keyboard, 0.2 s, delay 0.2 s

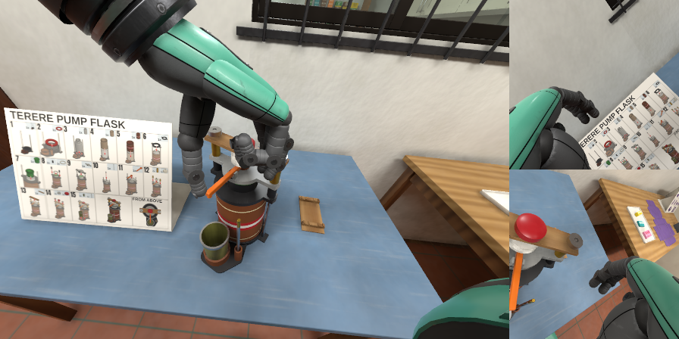R -12 136 149, 3 99 -13, 88 3 48, 70, tips 15 4 125, 24 89 126, 6 89 125, -10 40 66, -22 39 59. L -453 -3 100, 10 94 34, -27 35 -89, 72, tips 15 -3 125, 24 -90 125, 6 -90 125, -10 -41 66, -22 -39 60. Base. Head -19 27. Camera 468, 5 64 76, 100 -8 0

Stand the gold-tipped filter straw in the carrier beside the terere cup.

esc
